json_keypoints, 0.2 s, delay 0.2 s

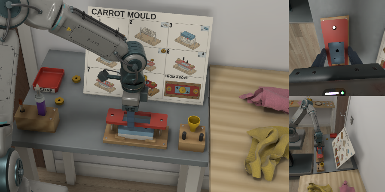R 420 -253 86, -1 -1 -100, 100 8 -1, 57. Base. Camera -459 -434 982, 73 12 -67, 19 -98 3
{"arm": {"points": [421.0, -251.8, 205.7, 381.4, -256.0, 86.1, 458.3, -249.9, 85.3]}, "base": [0.0, 0.0, 0.000]}

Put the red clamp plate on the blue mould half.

{"arm": {"points": [421.1, -251.7, 193.8, 386.5, -255.6, 74.2, 453.4, -250.2, 73.5]}}
